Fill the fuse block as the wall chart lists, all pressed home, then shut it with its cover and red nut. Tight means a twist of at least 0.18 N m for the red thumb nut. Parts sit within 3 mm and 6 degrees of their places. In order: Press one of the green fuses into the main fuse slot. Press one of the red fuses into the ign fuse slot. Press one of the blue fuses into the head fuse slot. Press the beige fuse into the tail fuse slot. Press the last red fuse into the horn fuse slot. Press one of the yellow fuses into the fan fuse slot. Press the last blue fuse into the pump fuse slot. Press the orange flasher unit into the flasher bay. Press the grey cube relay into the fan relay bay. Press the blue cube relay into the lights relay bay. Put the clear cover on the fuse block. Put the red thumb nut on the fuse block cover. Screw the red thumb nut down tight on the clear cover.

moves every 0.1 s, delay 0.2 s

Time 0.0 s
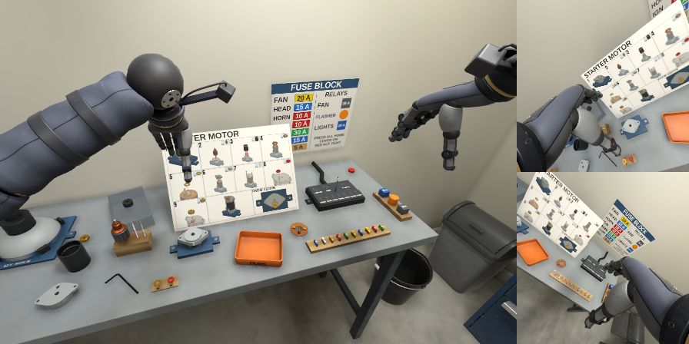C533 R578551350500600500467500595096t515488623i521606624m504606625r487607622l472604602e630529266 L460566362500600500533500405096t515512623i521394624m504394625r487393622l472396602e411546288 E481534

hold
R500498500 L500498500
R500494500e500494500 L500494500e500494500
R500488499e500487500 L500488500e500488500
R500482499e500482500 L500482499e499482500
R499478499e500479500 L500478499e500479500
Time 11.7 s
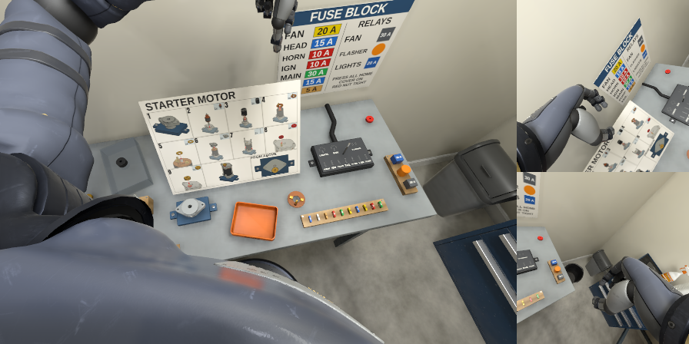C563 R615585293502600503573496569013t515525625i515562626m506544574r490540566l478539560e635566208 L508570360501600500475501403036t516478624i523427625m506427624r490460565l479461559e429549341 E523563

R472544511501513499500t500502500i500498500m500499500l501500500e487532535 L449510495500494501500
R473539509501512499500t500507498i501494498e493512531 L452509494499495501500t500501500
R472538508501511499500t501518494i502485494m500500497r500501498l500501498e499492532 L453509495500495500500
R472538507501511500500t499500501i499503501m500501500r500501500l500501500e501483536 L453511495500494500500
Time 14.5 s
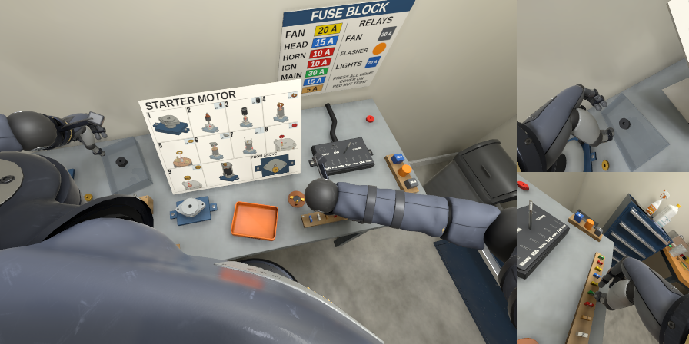C563 R564661305509600504599491509001t515535624i516559626m506544574r490540566l479539560e603590270 L391635343500600500532500405044t515483624i523423625m506424625r490460566l479461560e369537263 E523563

R501515501
R500515501
R499510500
R500504500
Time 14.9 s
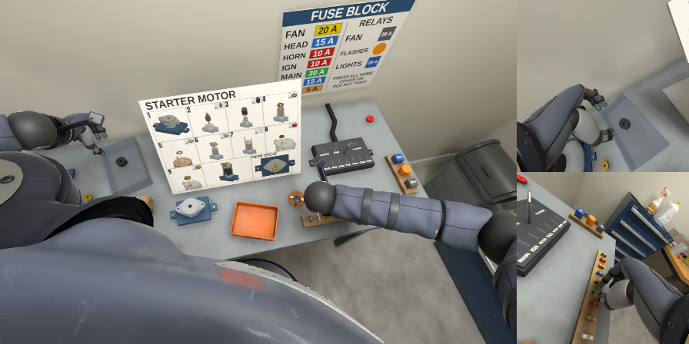C563 R565666305509600504599491508001t515535624i516559626m506544574r490540566l479539560e602592269 L391635343500600500532500405044t515483624i523423625m506424625r490460566l479461560e369537263 E523563

R500501500
hold
hold
Rt500504500i500497500
Rt500506500i500495500
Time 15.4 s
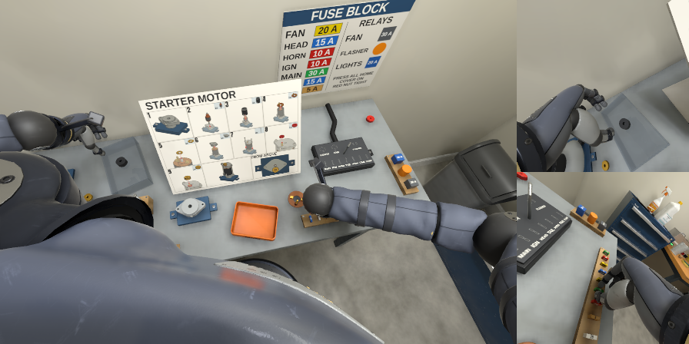C563 R565668305509600504599491508001t515535624i516559626m506544574r490540566l479539560e601593269 L391635343500600500532500405044t515483624i523423625m506424625r490460566l479461560e369537263 E523563

Ri500495500
Rt500502500
Rt501509496i502490496m500500499r500500499l500500499
Rt502519492i503482491m500500497r500500497l500500497
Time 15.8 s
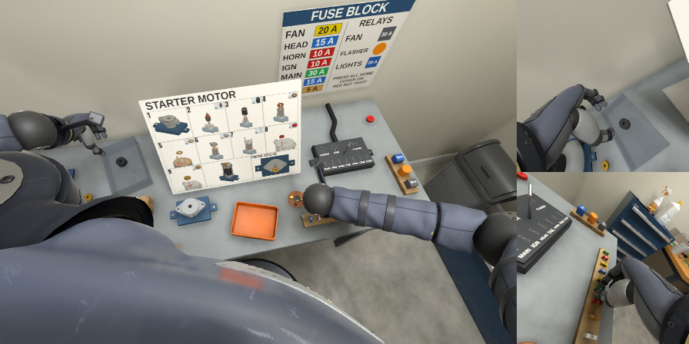C563 R565668305509600504599491508000t515538625i516556626m506544574r490540566l479539560e601593269 L391635343500600500532500405044t515483624i523423625m506424625r490460566l479461560e369537263 E523563

Rt504526488i505476488l501500497
Rm500500497r500500497l501501497
Rm500500497r500500497l501501497
R500496500m500500497r500500497
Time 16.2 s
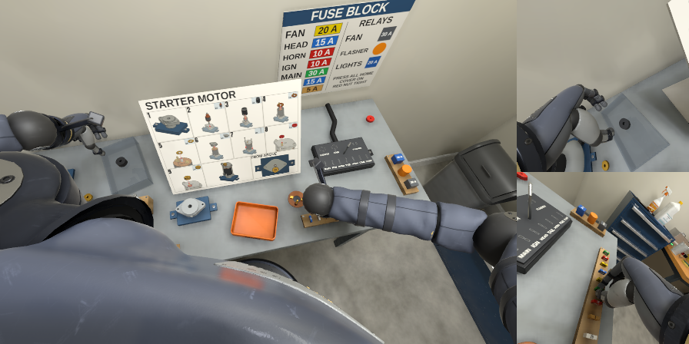C563 R565668305509600504599491508000t515540624i516554625m506544572r490540564l479539557e601593269 L391635343500600500532500405044t515483624i523423625m506424625r490460566l479461560e369537263 E523563

R500491501m500500497r500500497l500500498
R498485512
R496481525m500500497r500501497l500500498e495487515
R492483539e487486522
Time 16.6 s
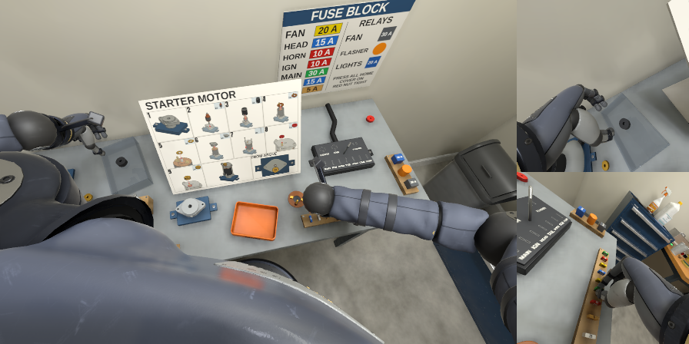C563 R564666305509600504599491508000t515540624i516554625m506544568r490540560l479540554e601593269 L391635343500600500532500405044t515483624i523423625m506424625r490460566l479461560e369537263 E523563

R490487549t504524489m500500497l500501498e479489524
R489491552r499501499e475491523
R490493550e472491522
R491496545m500501498r500501499l500501499e472493519
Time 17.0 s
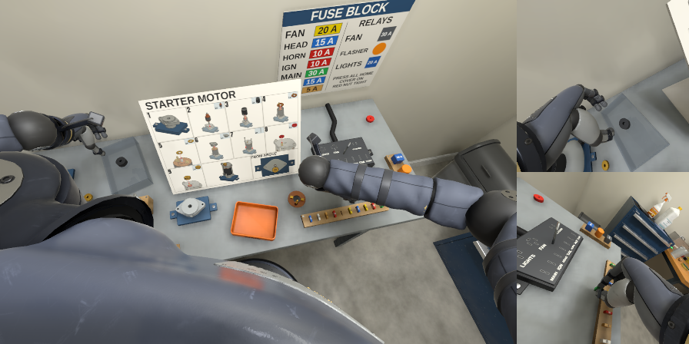C563 R562659321509600504599491508000t515540624i516554625m507544565r491541557l479540552e596588277 L391635343500600500532500405044t515483624i523423625m506424625r490460566l479461560e369537263 E523563

R492501538e473496515
R495507527
R497511517r499501499
R499509508
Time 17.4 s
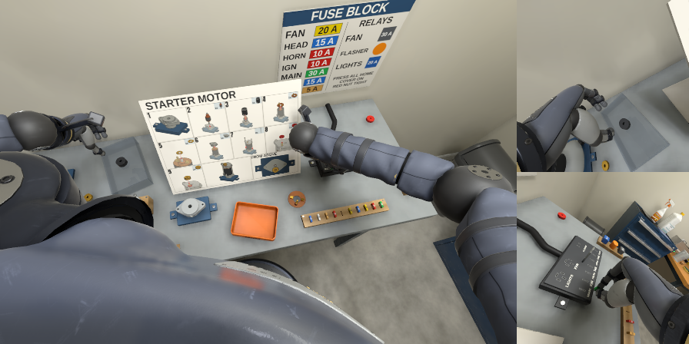C563 R557658341509600503599491508000t515540624i516554625m507545563r490542556l478542551e583585286 L391635343500600500532500405044t515483624i523423625m506424625r490460566l479461560e369537263 E523563

R500504502
hold
R500501499
hold
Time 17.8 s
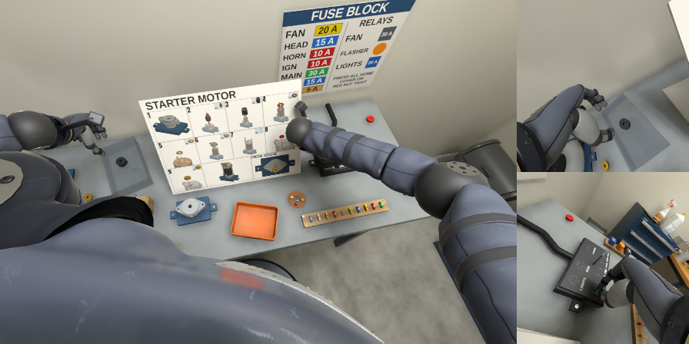C563 R556661346509600503599491508000t515540624i516554625m507545562r490543556l478542551e578586287 L391635343500600500532500405044t515483624i523423625m506424625r490460566l479461560e369537263 E523563

hold
hold
R499500499501496499500
R499501499501494497500
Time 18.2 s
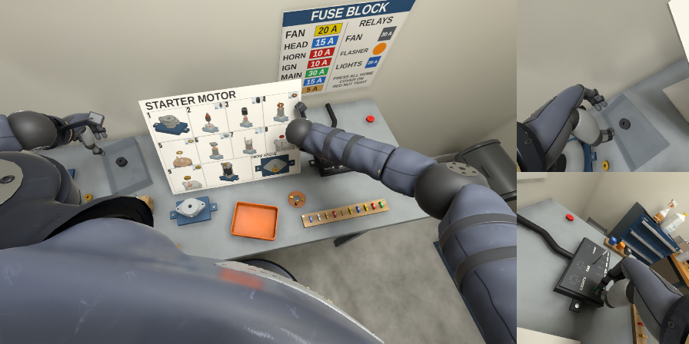C563 R556661345509600504599491508000t515540624i516554625m507545562r489543556l478542551e578586287 L391635343500600500532500405044t515483624i523423625m506424625r490460566l479461560e369537263 E523563

R499501500501496497500
R499500500500498499500
R500502499
R501503499
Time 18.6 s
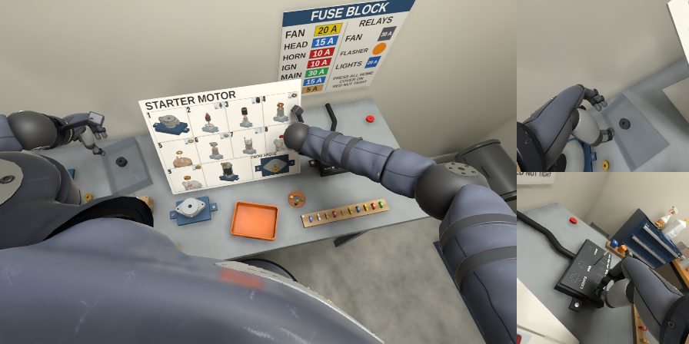C563 R556662345512599505598488514000t515540624i516554625m507545562r489543556l478542551e578586287 L391635343500600500532500405044t515483624i523423625m506424625r490460566l479461560e369537263 E523563

R501504499
R501506499
R500507500
R500508501
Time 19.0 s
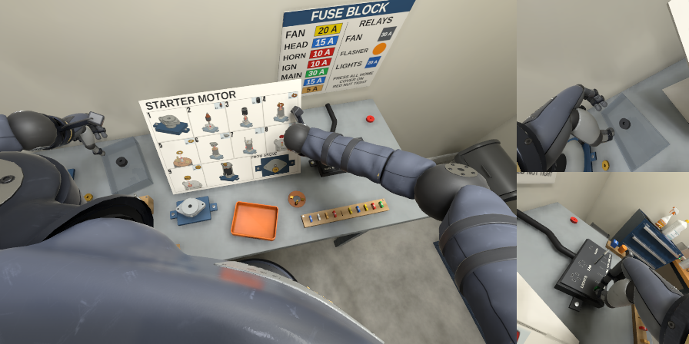C563 R556662345512599505598488514000t515540624i516554625m507545562r489543556l478542551e578587287 L391635343500600500532500405044t515483624i523423625m506424625r490460566l479461560e369537264 E523563

R500508498 L500500501
R501508496
R501509498
R500508500
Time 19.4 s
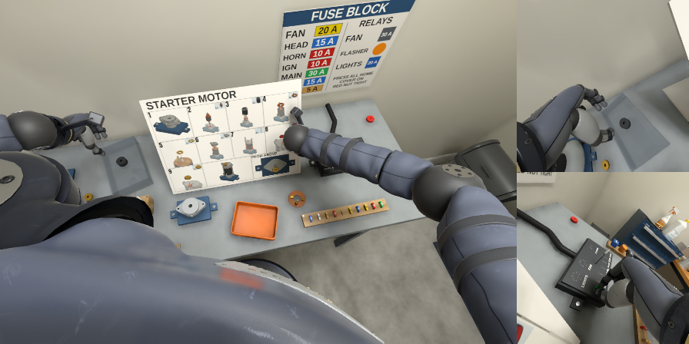C563 R556663346512599506598487514000t515541623i516554625m507545562r489543556l478542551e578587287 L391635343500600500532500405044t515483624i523423625m506424625r490460566l479461560e370537264 E523563

R500508500
hold
Rt504522490
L501500501
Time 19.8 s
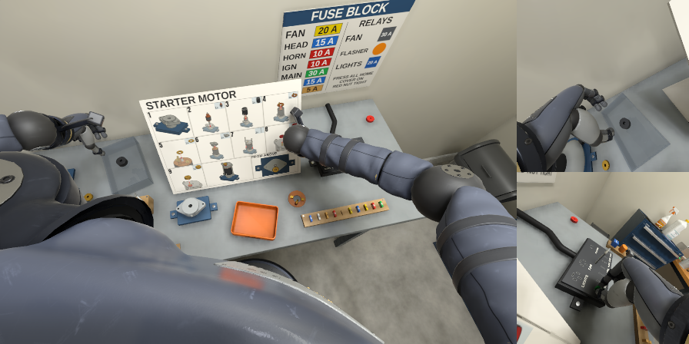C563 R556663346512599506598487514000t515541623i516554625m507545562r489543556l478542551e577587287 L391635343500600500532500405044t515483624i523423625m506424625r490460566l479461560e370537264 E523563

Rt504526488i506472485
Rt505532483i507467480
R499508498t505533482i507466479
R498509499500500500500
R498511499500500499500i507466479
R499512498499500498500e492509496
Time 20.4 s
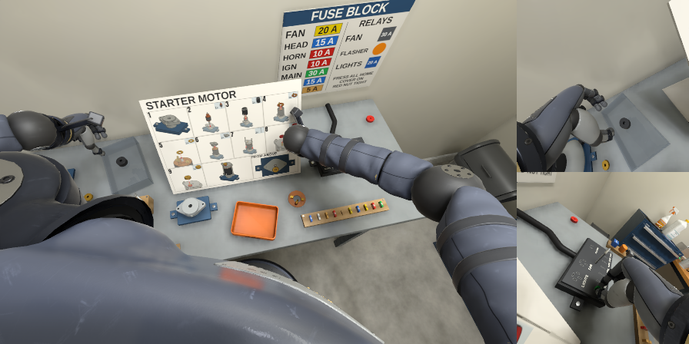C563 R556663346512599506598487514000t515541623i516554625m507545562r489543556l478542551e577587287 L391635343500600500532500405044t515483624i523423625m506424625r490460566l479461560e370537264 E523563

R499512497e494512494
R499513497499500499500e494512494
R499514498e494510495
Re495508496
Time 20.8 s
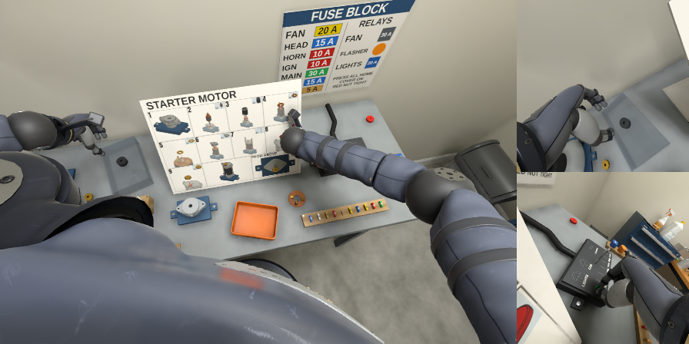C563 R556664346515599507598484514000t515542623i516555625m507545562r489543556l478542551e576590287 L391636343500600500532500405044t515483624i523423625m506424625r490460566l479461560e370538264 E523563

hold
hold
R501508499498500503500
R502506499498500505500
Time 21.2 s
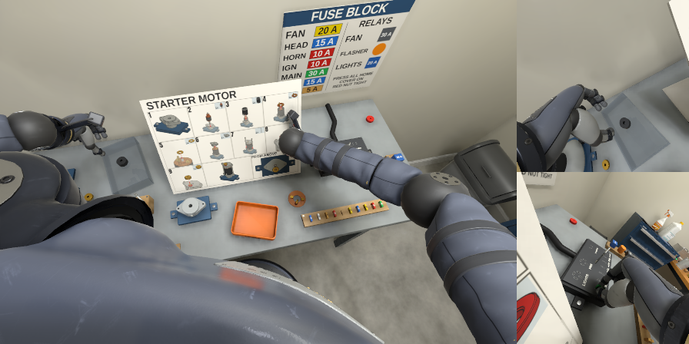C563 R556664346516598507598483514000t515543622i516556626m507545562r489543556l478542551e575591286 L391636343500600500532500405044t515483624i523423625m506424625r490460566l479461560e370538264 E523563

R501508499499500502500
R499511499500499498500
R498513497e491511495
R499514497499500499500e493513493
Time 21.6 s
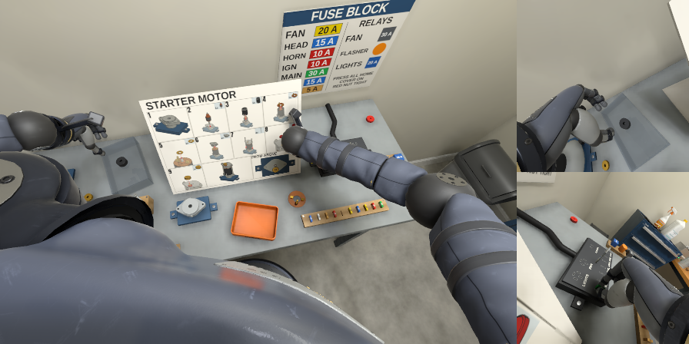C563 R556664346514599506598486514000t515544622i516556626m507545562r489543556l478542551e576591285 L391635343500600500532500405044t515483624i523423625m506424625r490460566l479461560e369537264 E523563

R499514497499500499500e493512494
R499514498e493510495
hold
hold
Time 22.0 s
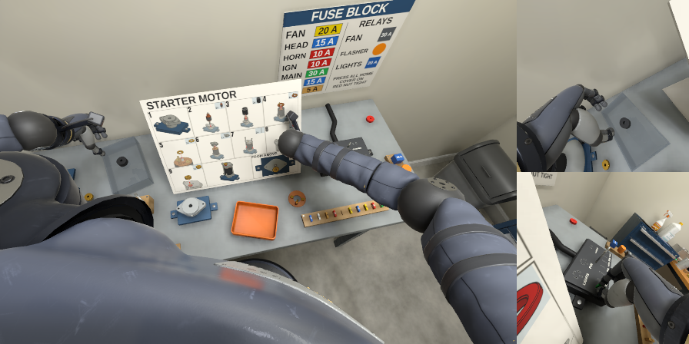C563 R555665346518598508597481514000t515545622i516558626m507545562r489543556l478542551e574594284 L391636343500600500532500405044t515483624i523423625m506424625r490460566l479461560e370537264 E523563

hold
R501512499
R501511499498500502500
R500513500
R499515500499500500500
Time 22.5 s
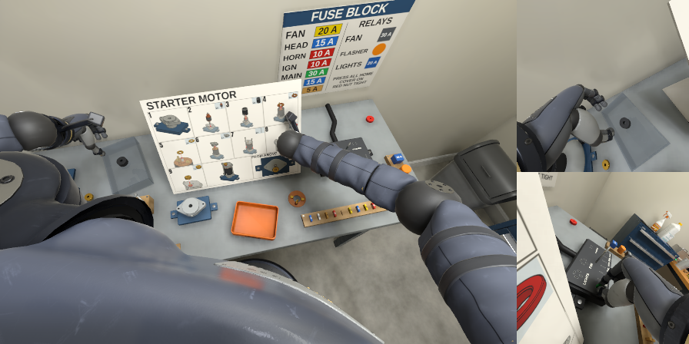C563 R555665346518598508597481514000t515546622i516558626m507545562r489543556l478542551e573595284 L391636343500600500532500405044t515483624i523423625m506424625r490460566l479461560e370538264 E523563

R499515498499500499500
R500516498e494510494
R500516498e495511493
R500516498498499501500e495510494
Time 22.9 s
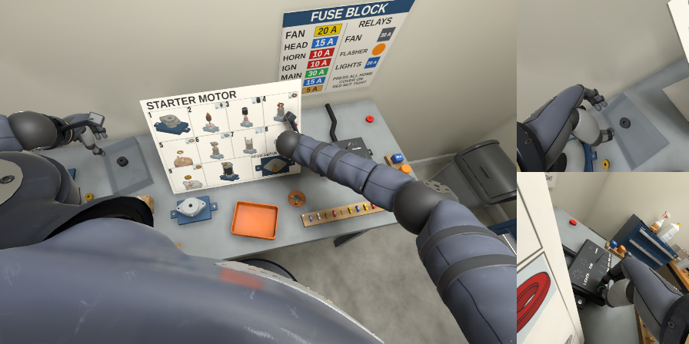C563 R555665346519598509597480513000t514546621i516558626m507545562r489543556l478542551e572595285 L391635343500600501532500405044t515483624i523423625m506424625r490460566l479461560e370538265 E523563

hold
hold
hold
R501512499497500504500t502514494i503478492
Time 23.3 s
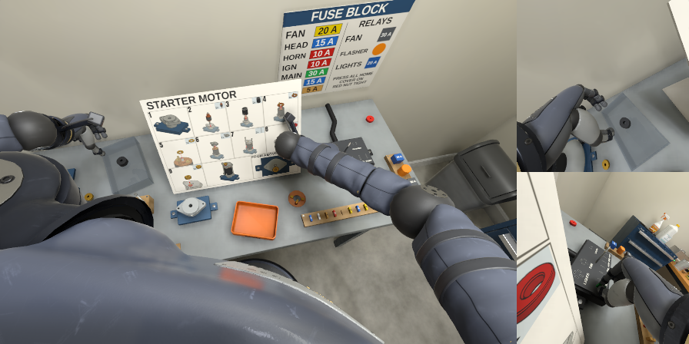C563 R555665346520598509597479514000t514547621i516559626m507545562r489543556l478542551e572597283 L391635343500600501532500405044t515483624i523423625m506424625r490460566l479461560e370538265 E523563

R501507500497500506500t500499500i500499500
R501504500498500506500t500499500i500501500
R500501500498500505500t500498500i500502500
R500500500t500498500
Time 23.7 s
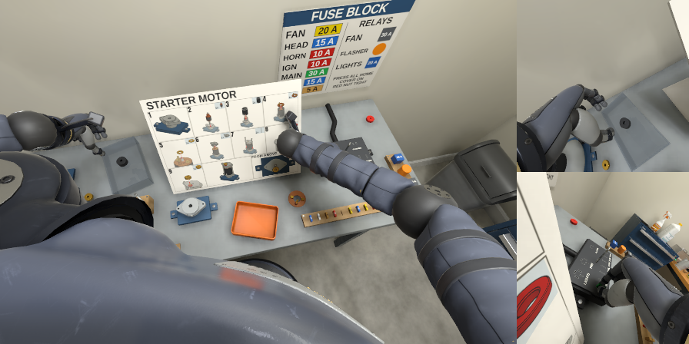C563 R555665346517598507597482514000t514546622i515560627m507545562r489543556l478542551e573596282 L391635343500600500532500405044t515483624i523423625m506424625r490460566l479461560e370537264 E523563

R500499499499500502500
R501493498
R502487495500500501500i501500499
R504488479
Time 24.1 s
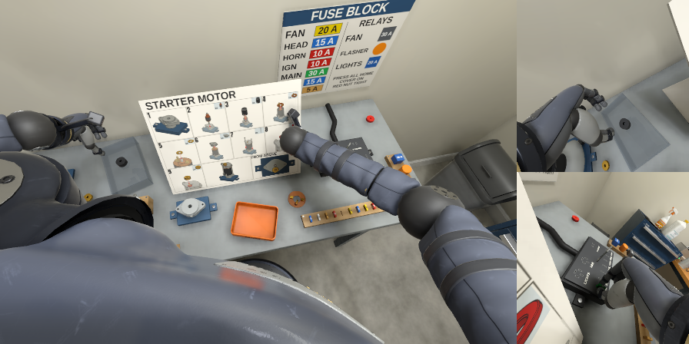C563 R554664345512599505598487514000t514543622i515562627m507545562r489543556l478542551e575596281 L391635343500600500532500405044t515483624i523423625m506424625r490460566l479461560e369537263 E523563

R507493461t501497501i500499500m500500502r500498502l500499501
R507498452500502501500t501494502i500498500m500499507r500498506l501498505e530508478
R506502450499503501500t501494502m500499505r500499505l500499504
R504505451498503501500t501495501i500498499m500497505r500500503l501498504e521508479
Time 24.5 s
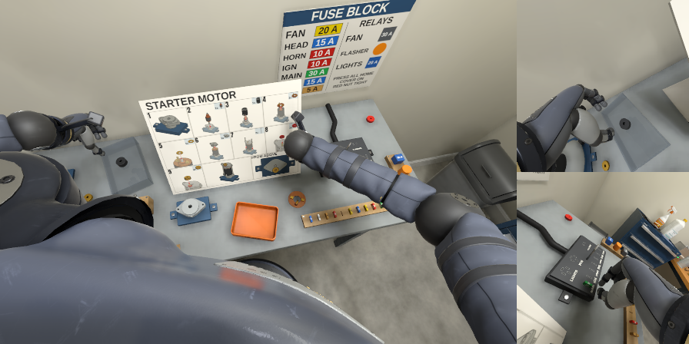C563 R556660336511599505598488515000t514542622i516562626m507545563r490542556l478542551e584597277 L391636343500600500532500405044t515483624i523423625m506424625r490460566l479461560e370537263 E523563

R502507452498503501500t500497501m500498504r500501504l501498503e521497488
R502509455498503501500m500499504l501499503e519492494
R502511461498503501500r500500502e514495494
R502514476t500499500m500501502r500500502l500500501e506500495
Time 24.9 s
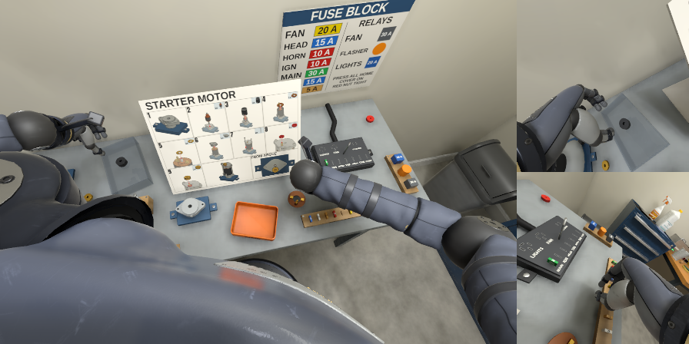C563 R558661315510599504599490511000t515536624i516559625m507542570r490541562l479539557e594599269 L391635343500600500532500405044t515483624i523423625m506424625r490460566l479461560e369537263 E523563

R501515491l500500501
R500511499r500499501
Rm499501501r500499501
R500501501
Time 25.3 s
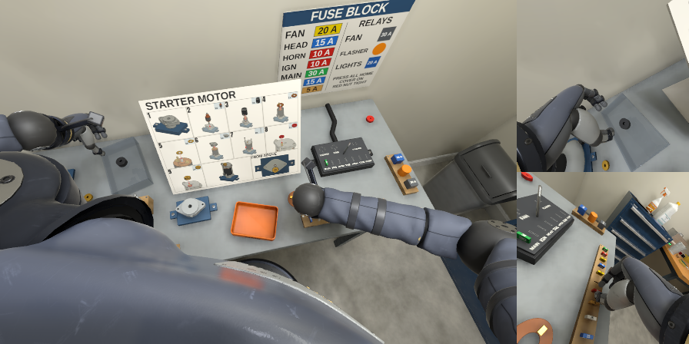C563 R559667304509600502599491508001t515535624i516559625m507543573r490541565l478539559e597599267 L391635343500600500532500405044t515483624i523423625m506424625r490460566l479461560e369537263 E523563

hold
hold
Rt500503500i500497500
Rt500504500i500496500
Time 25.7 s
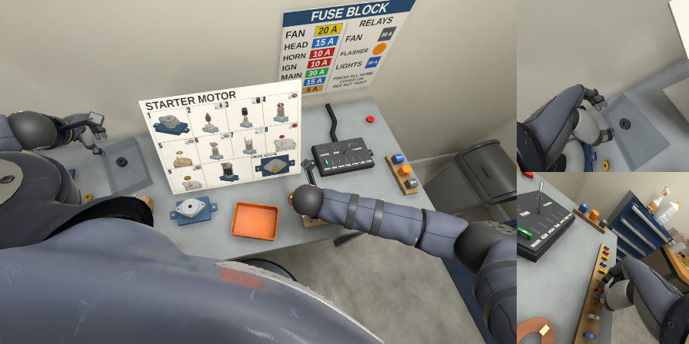C563 R559668304509600502599491508002t515534624i516559625m506544574r490540566l478539559e597599266 L391636343500600500532500405044t515483624i523423625m506424625r490460566l479461560e369537263 E523563

Rt500504500i500496500
Rt500504500i500496500
Rt500501500i500498500
Rt501508497i502491497m500500499r500500499
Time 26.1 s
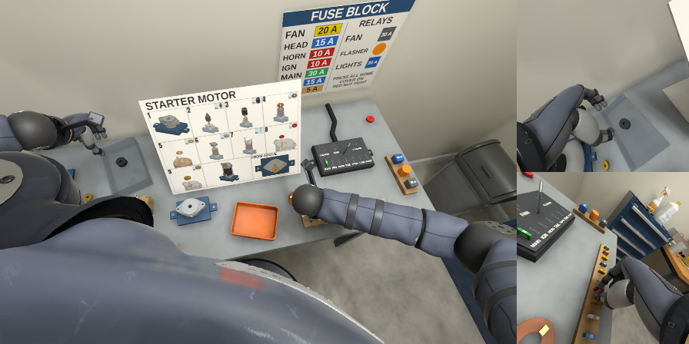C563 R559668304509600502599491508000t515537624i516556625m506544574r490540566l478539559e597599266 L391636343500600500532500405044t515483624i523423625m506424625r490460566l479461560e369537263 E523563

Rt502518493i503482492m501500497r500500497l501501498
Rt503524489i504477488
Rm500500497r500500497l501501497
Rt503524489i504478489m500500497r500500497
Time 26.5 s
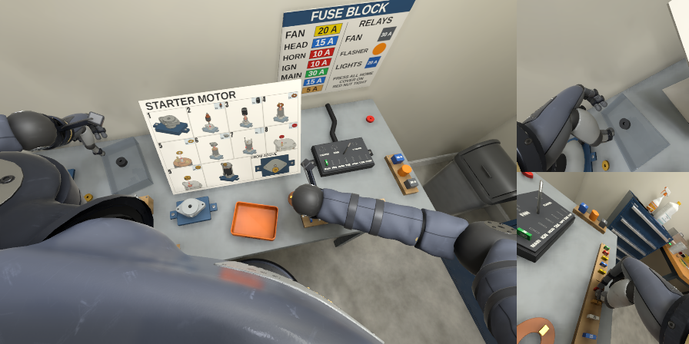C563 R558668304509600502599491508000t515539624i516554625m506544573r490540565l479539558e597599267 L391636343500600500532500405044t515483624i523423625m506424625r490460566l479461560e369537263 E523563

Ri504477489m500500497l500500498
R500496500t503523490m500500497r500500497l500500498
R500491501
R502486509t504523490m500500497r500501497l500501498
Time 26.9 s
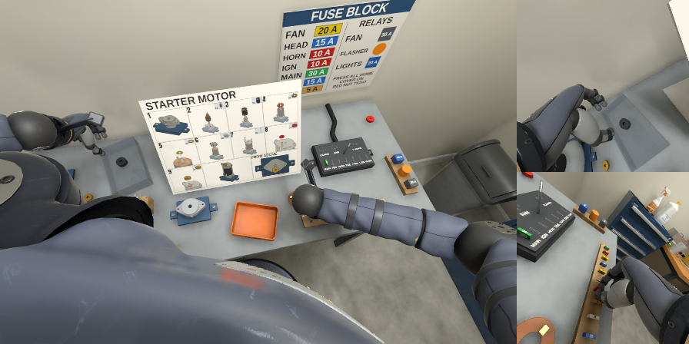C563 R559668304509600502599491508000t515540623i517554625m506544569r490540561l479540555e597599267 L391636343500600500532500405044t515483624i523423625m506424625r490460566l479461560e369537263 E523563

R504482519
R506485532m500500497r500501498l500501498
R508490542e495485518
R509492546e492484520
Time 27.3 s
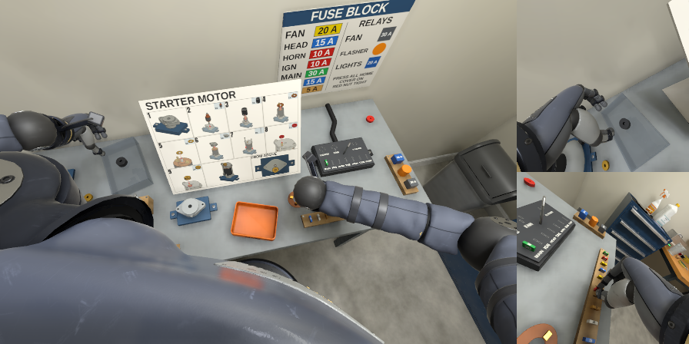C563 R559662308509600502599491508000t514540624i516554625m506544565r490541558l478541553e597597269 L391636343500600500532500405044t515483624i523423625m506424625r490460566l479461560e369537263 E523563

R508492546m500501499r500501499l500501499e489486519
R506494544e486489517
R504496541e483491517
R500499536r500501499e480494515
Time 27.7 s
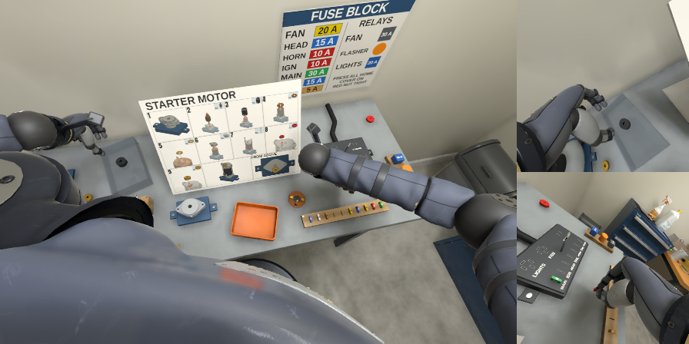C563 R563658327509600502599491508000t514540624i516554625m506544563r490541557l478541551e594591277 L391636343500600500532500405044t515483624i523423625m506424625r490460566l479461560e369537263 E523563

R496503531e478496513
R496508522
R498511512501500500500
R499508504
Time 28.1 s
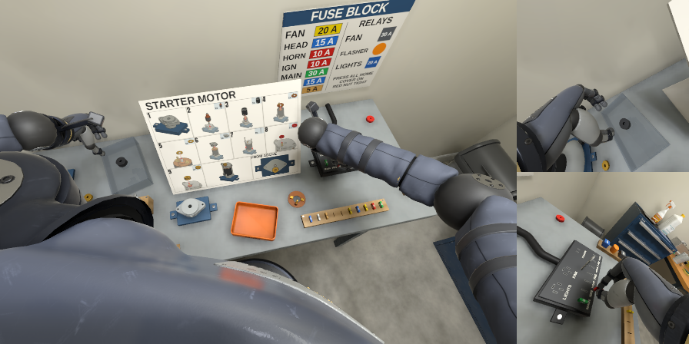C563 R563658343509600501599491508000t514540624i516554625m506545563r490543556l478542551e585588284 L391636343500600500532500405044t515483624i523423625m506424625r490460566l479461560e369537263 E523563

R500504500
hold
hold
hold
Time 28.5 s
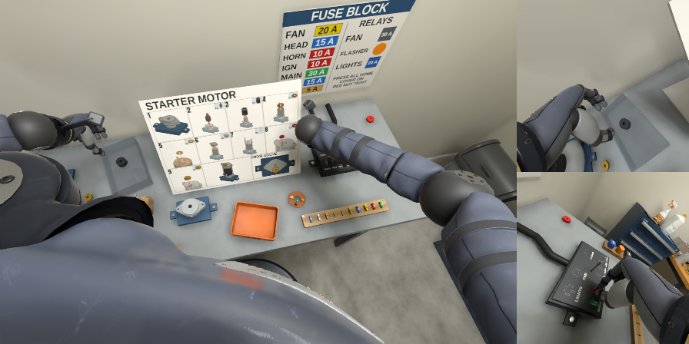C563 R562661347509600502599491508000t514540624i516554625m506545563r490543556l478542551e581589285 L391636343500600500532500405044t515483624i523423625m506424625r490460566l479461560e369537263 E523563

R499501500501502498500
R498501500502504496500
R497500500501503497500
R499500500t505523490
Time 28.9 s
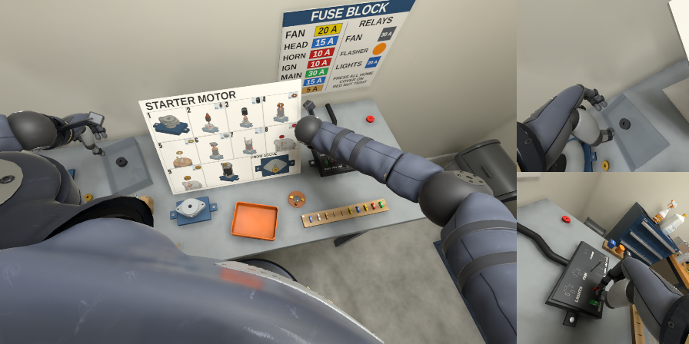C563 R562661346509600502599491508000t514540624i516554625m506545563r490543556l478542551e580589285 L391636343500600500532500405044t515483624i523423625m506424625r490460566l479461560e369537263 E523563

R500501499
R502503499
R501505499
R500506499
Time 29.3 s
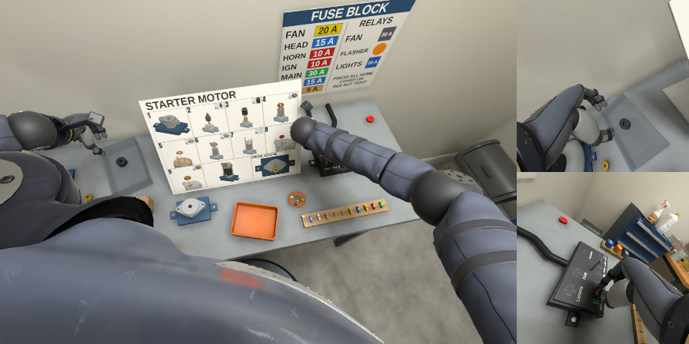C563 R562662346513599503599487504000t515540624i516554625m506545563r490543556l478542551e578589285 L391636343500600500532500405044t515483624i523423625m506424625r490460566l479461560e369537263 E523563

R500506500
R500507501
R500508499
R500509497
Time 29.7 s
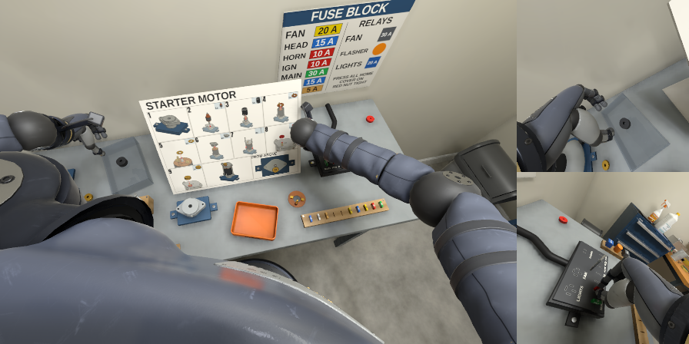C563 R562663347513599504599487504000t514540623i516554625m506545563r490543556l478542551e577590285 L391636343500600500532500405044t515483624i523423625m506424625r490460566l479461560e370537264 E523563

hold
R500509500
hold
Rt504523490
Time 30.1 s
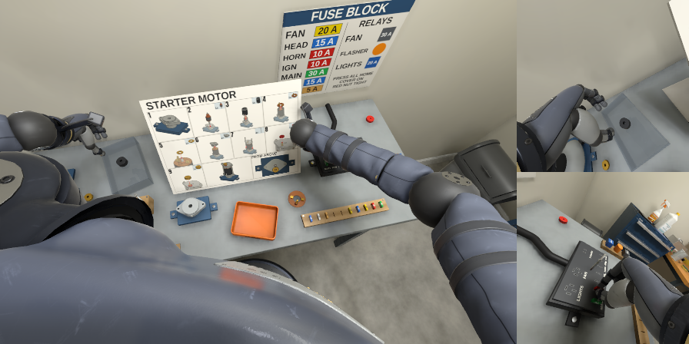C563 R562663347513599504599487504000t514541623i516554625m506545563r490543556l478542551e577590285 L391636343500600500532500405044t515483624i523423625m506424625r490460566l479461560e370537264 E523563

hold
hold
R500506499
R500503500
